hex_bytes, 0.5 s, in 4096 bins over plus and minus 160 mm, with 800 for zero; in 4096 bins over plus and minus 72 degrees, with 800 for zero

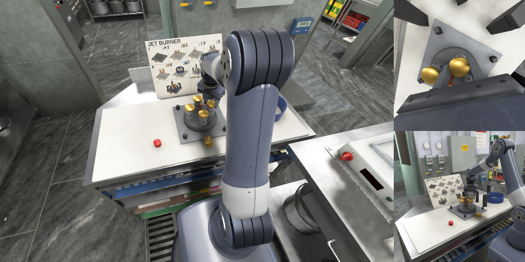R 67 529 575, 8 99 13, 83 1 -55, 47. Base. Head -14 52. Camera 647, 0 79 61, 100 0 0

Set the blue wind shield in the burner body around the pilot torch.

817808771800800800825800800800800800
